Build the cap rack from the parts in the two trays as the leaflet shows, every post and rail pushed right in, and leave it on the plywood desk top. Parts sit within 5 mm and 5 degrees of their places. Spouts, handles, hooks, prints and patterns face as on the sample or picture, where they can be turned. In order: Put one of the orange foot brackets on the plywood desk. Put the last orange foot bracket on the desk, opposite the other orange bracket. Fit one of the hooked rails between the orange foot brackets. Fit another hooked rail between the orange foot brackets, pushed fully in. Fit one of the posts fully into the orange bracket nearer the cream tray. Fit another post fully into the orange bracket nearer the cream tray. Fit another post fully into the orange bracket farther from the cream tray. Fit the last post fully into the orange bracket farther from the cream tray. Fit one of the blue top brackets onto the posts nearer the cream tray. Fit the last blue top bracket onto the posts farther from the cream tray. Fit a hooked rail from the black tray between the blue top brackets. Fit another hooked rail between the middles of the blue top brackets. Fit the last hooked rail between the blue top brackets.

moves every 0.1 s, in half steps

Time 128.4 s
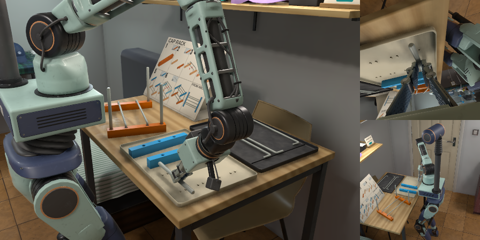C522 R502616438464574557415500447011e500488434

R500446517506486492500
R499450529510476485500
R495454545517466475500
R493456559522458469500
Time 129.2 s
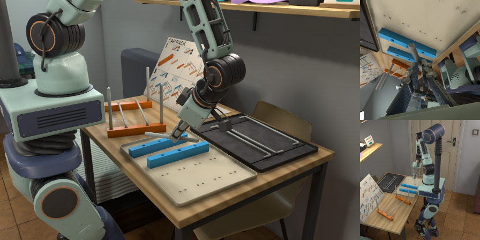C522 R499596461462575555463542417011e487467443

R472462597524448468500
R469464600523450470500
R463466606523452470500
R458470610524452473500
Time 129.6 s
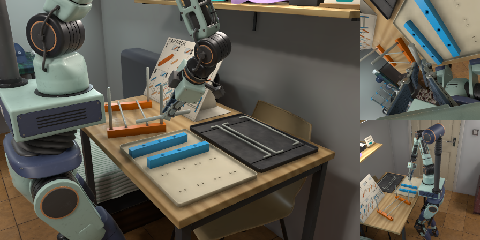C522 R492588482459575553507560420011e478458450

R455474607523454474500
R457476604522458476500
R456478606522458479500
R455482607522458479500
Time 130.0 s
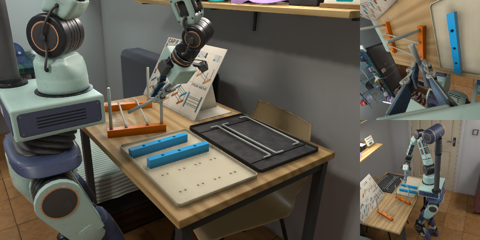C522 R482582505455574550543567439011e473453458

R456486606522460479500
R451486605521460480500
R445488608524458480500
R441490605524456480500
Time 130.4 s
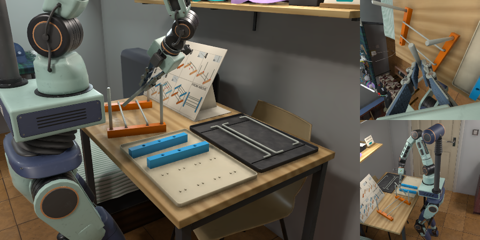C522 R471580528452574546569565468011e471452465

R438494603525456481500
R439496599524456483500
R436500596527454482500
R434504595530452482500
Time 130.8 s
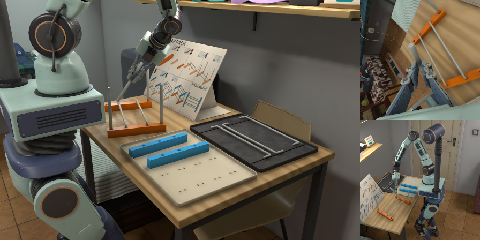C522 R457579549446573542582557506011e475455474

R437508590531450483500
R441510585531448483500
R444514578530448484500
R445518569532448486500
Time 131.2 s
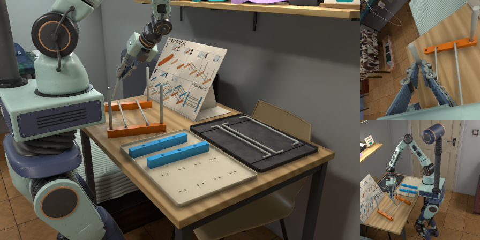C522 R444581567440571536577540549011e482463485

R446520560534448487500
R450522551534450490500
R451524546536448491500
R453526543535450492500
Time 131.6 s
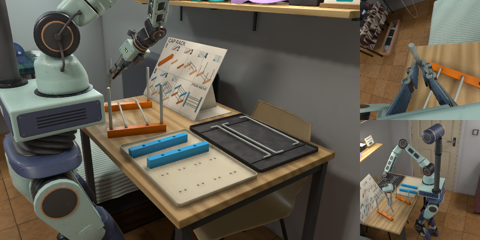C522 R432586579433568528552517584011e489476498

R463522533529460493500
R470518523522468496500
R485508511512482496500
hold
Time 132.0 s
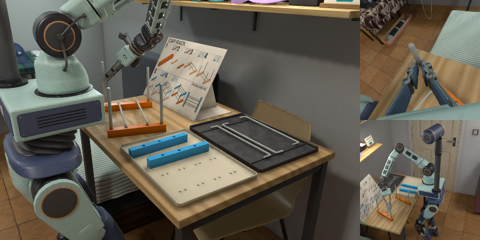C522 R425589585429566523531501595011e491484505

hold
hold
R500510500501500503500
R500518500
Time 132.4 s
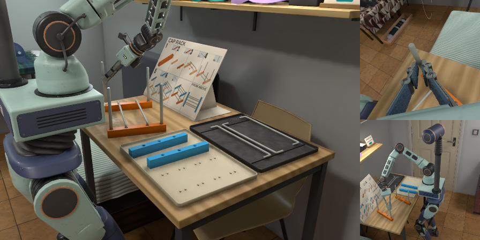C522 R425590584429566523531500595011e492485505

R502522501
R500518500
R500516500
R501514498
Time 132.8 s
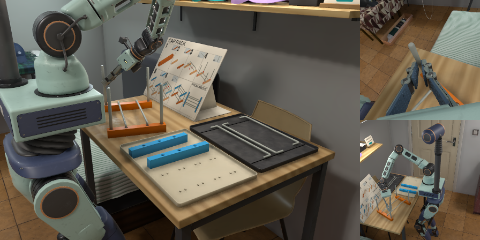C522 R425593585428565523531500595011e493488506

R503514499
hold
hold
hold
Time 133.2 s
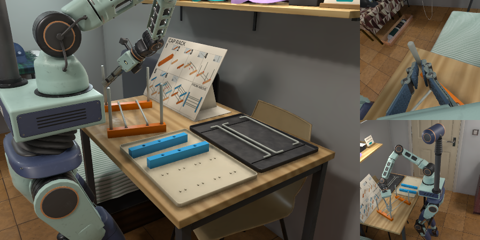C522 R426594584428565523531500595011e494489506

R500500500500500500500
hold
hold
hold
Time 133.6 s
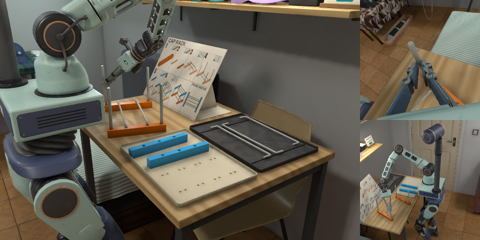C522 R426594584428565523531500595011e494489506

R500500500500500500513
hold
hold
hold
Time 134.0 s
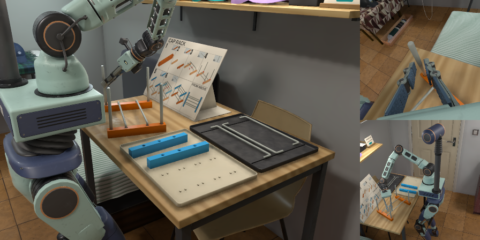C522 R426594584428565523531500595024e494489506

R500490500498500499500
R500462500
R499432502
R498412499502500501500
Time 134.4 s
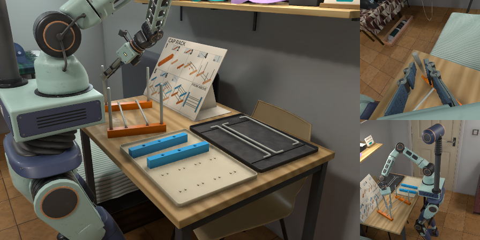C522 R426584585428565523531501595024e491483503

R494408501
R488424504
R484450506
R489476505
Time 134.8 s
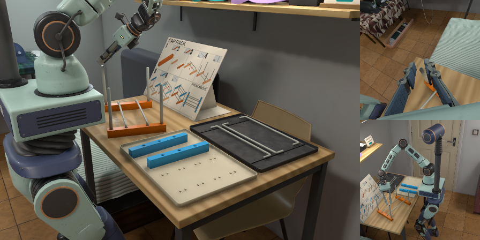C522 R423570585428565523531500595024e486473498

hold
R500500500
hold
R500500500500500500476
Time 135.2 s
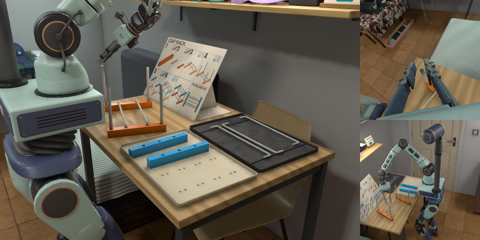C522 R423569585428565523531500595024e486473498

R500504500
R500508500
R498514499
R498518499
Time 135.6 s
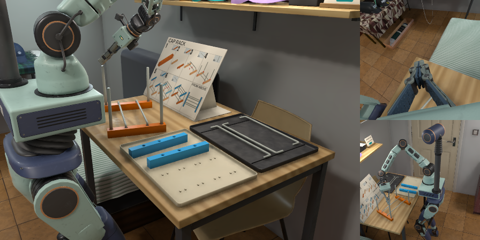C522 R423572585428565523531500595000e487474499

R500520500
R503522499
R504530501
R504536501498500496500
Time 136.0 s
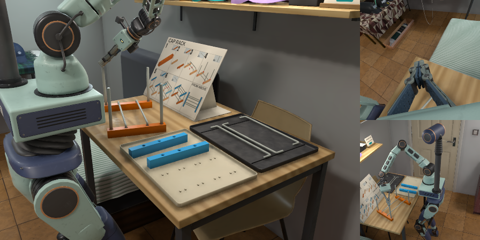C522 R423574585427564524531500595000e488476500

R504538501
R502534501
R502528501
R502522501498500496500
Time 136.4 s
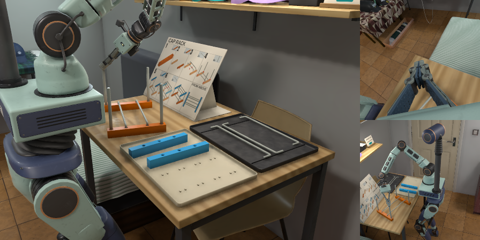C522 R423577585427565523530500595000e489478501

hold
hold
R500506500498502499500
R500492500500502500500
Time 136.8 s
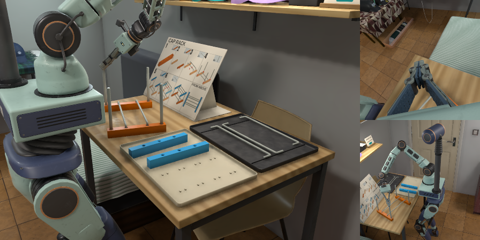C522 R424577585428565524531500595000e489478501

R497474501499500502500e487480494
R497460501
R500472500
hold
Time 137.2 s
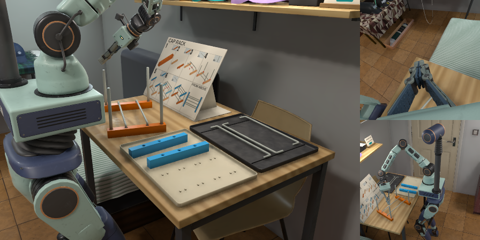C522 R423571585427565523531501595000e486473499

hold
hold
R514504480486508495537
R530506460471518492500
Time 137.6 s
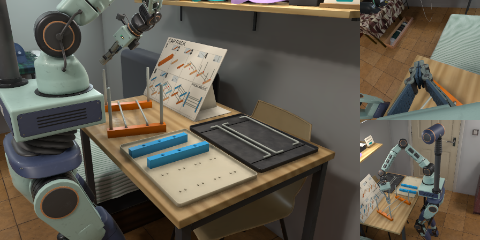C522 R425571583430568521535506594000e485472498

R543508442460526487500
R552514429454530485500
R558516421453534484500
R561518416453538484500
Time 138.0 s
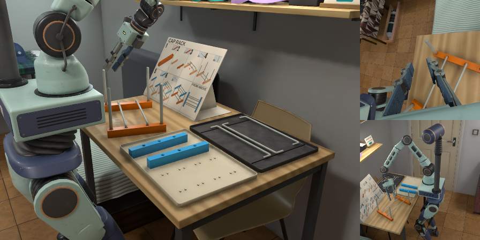C522 R437574567442580512558530576037e474460494

R565522409454540482500
R568524406454542482500
R569526407458542483500
R569528407464542482500
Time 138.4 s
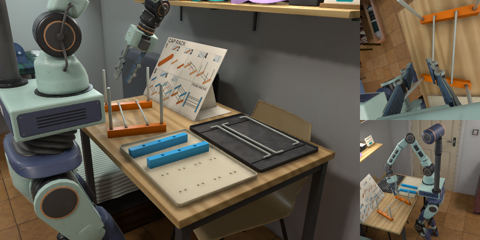C522 R451580547454589502581541543037e465453490

R572532404465544483500
R569532404468544483500
R571536405470544484500
R569536404471544485500
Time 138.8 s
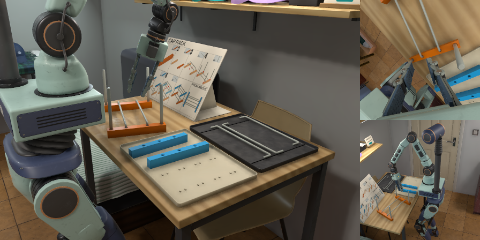C522 R467587527464593495593536504037e462450486

R571538405474544485500
R567538410477544484500
R565542409477548484500
R568544409477550484500
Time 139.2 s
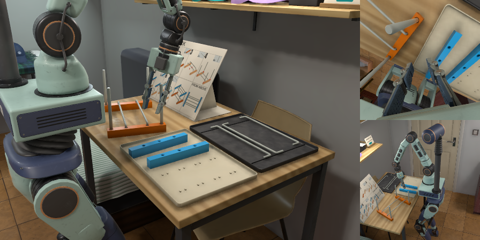C522 R481595507472595490591523466037e466452485

R569546407477554484500
R568546409479554485500
R565546414480556486500
R559544422484552489500
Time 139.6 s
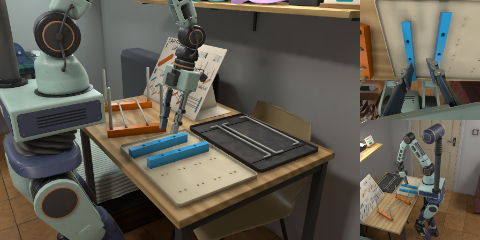C522 R495605488476596487570508429037e474457485

R550540432488546489500
R539530447490536490500
R522516472492520494500
R508506491497506498500
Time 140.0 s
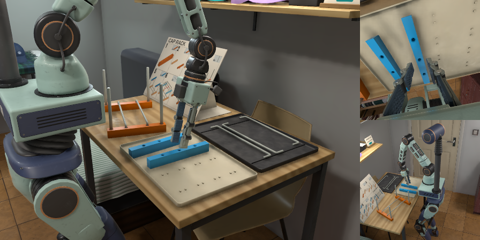C522 R502610479477596486553500415037e481462485

hold
hold
R500514500
R500528500
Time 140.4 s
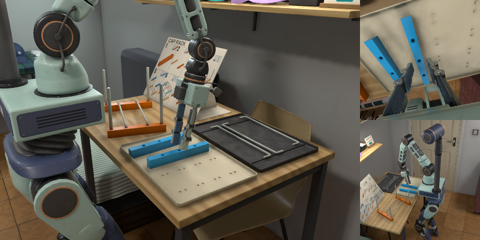C522 R502612479478596486553500415037e482463486

R500534500
R500532500
R500522500
R500514500
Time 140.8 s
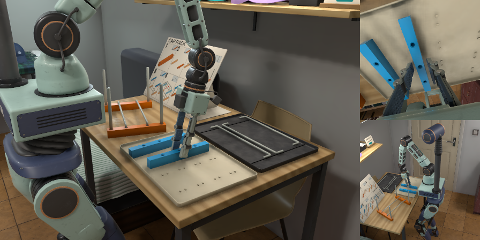C522 R502618479477596486553500415037e487468487

hold
R500502500
hold
hold
R500500500500500500463
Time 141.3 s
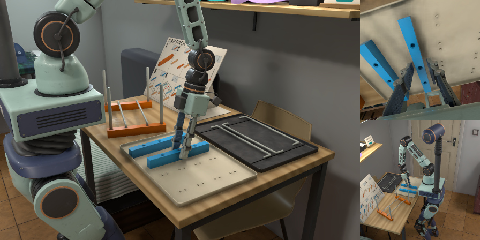C522 R502619479478596486553500415037e487468487

hold
hold
hold
hold
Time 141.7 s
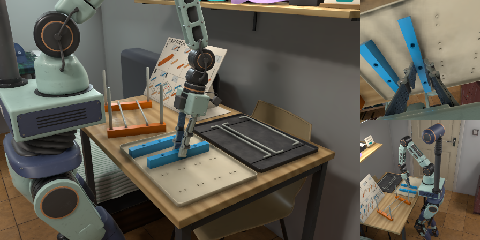C522 R502619479478596486553500415021e487468487

hold
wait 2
R500486500
R500468500
R499454502
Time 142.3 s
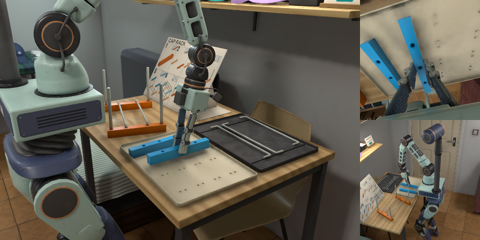C522 R502614479478597486553500415021e485466486

R497444505500502500500
R492432512
R485422521499504502500
R473416535499508502500
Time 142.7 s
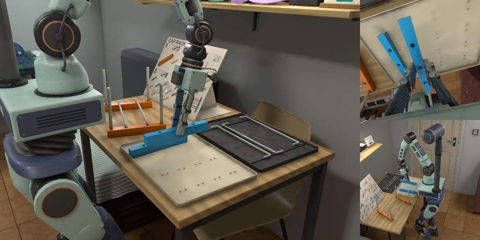C522 R500599482478597486551500414021e474456484

R465412547500508500500
R457412558502508501500
R452414566501508503500
R447422573501508503500
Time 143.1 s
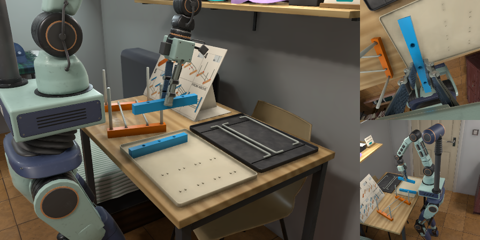C522 R491580495478597488546499411021e455446481

R444432578501508503500
R441440581501510503500
R439448584499510502500
R437460588502508501500
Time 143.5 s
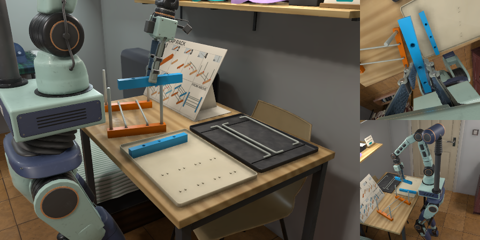C522 R478568512477597488540498408021e443442478

R436472589502508501500
R438492589502512501500
R441514581501512503500
R453528567501510503500
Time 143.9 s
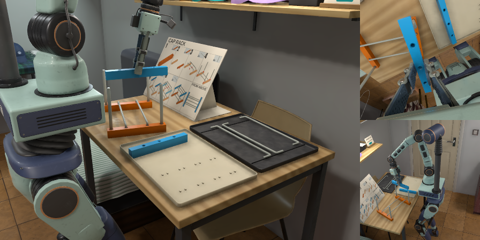C522 R465567530476596490533498406021e441443482

R465532551502510501500
R479522530
hold
hold
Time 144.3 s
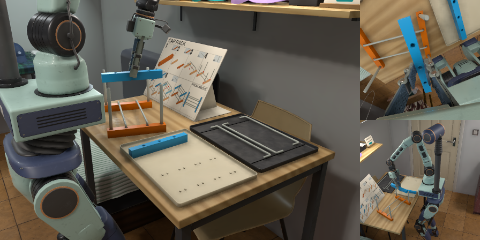C522 R461571536475596492529499404021e442444487

hold
hold
hold
R504502491
R508504479
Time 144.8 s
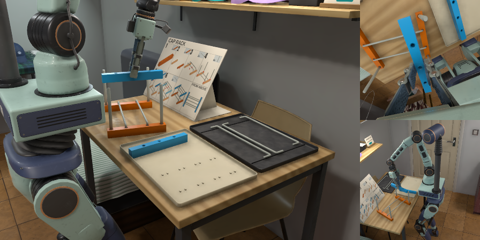C522 R461571534475596492529499404021e442444486

R510506468500502500500
R511506466
R512504469
R508504474
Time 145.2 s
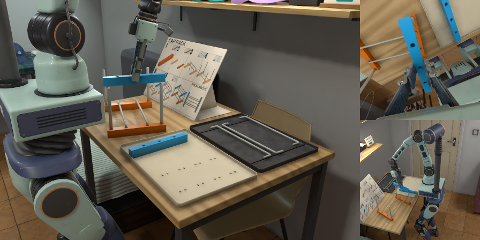C522 R464572527475596492528499404021e442443484

R505508486
R502512494
R500512500
R500512500
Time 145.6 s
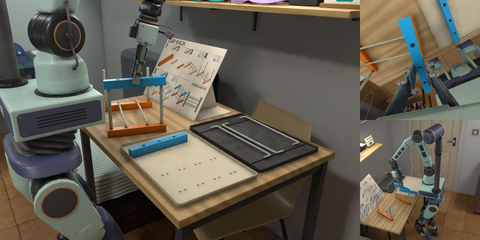C522 R464575526475596492528499404021e443443484

R500512500
R500512500
hold
hold
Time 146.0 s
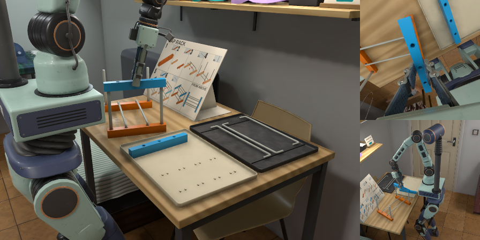C522 R464576526475596492528499404021e444444485

hold
R499506502
R499510502
R498514503501502498500
R498516503
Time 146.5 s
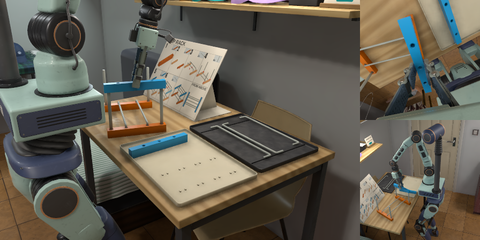C522 R464578526475597492528499404021e445444486

R498516503
R499514502
hold
hold
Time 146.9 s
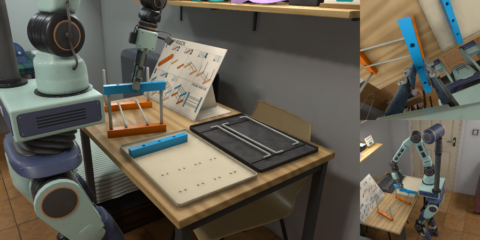C522 R464579527475597492528499404021e445445487

R500506500
R500504500
R500502500
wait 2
R500502500500500500515
hold
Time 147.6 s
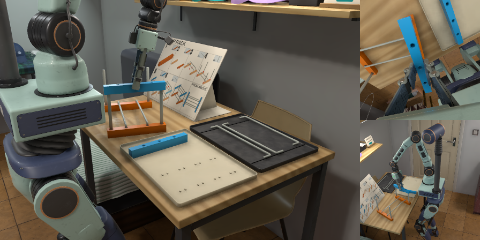C522 R464580527475597492528499404023e445445487

hold
hold
hold
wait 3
R504480501
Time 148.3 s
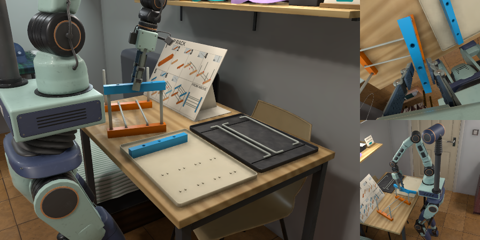C522 R464580527475597492528499404036e445445487

R510460500
R515454489500496500500
R519460472500490500500
R526486448500484500500
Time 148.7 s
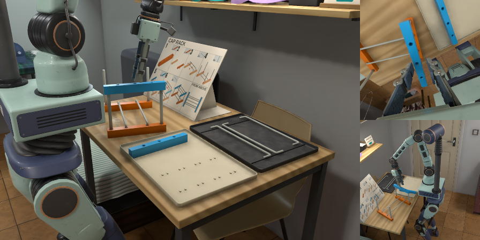C522 R467571524476597492531500405036e441443481

R533518428500480500500
R542550425500480500500
R548572431497484501500
R548588441497484501500
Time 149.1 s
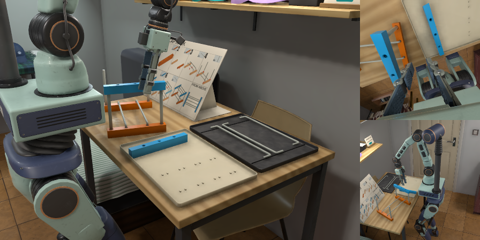C522 R475580509477597489544500410036e448444482

R548594448498484499500
R541598451499486497500e579544545
R532598457501486498500
R521588466500488500500
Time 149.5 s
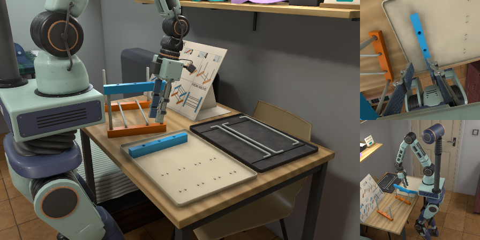C522 R484601499477596486553501415036e465454491

R517572473499490497500
R507540486499494497500
R502512494
hold
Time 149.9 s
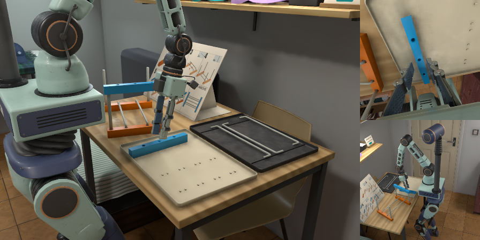C522 R486610495478596485557500418036e474460494

hold
R500514500
R500528500
R502534501
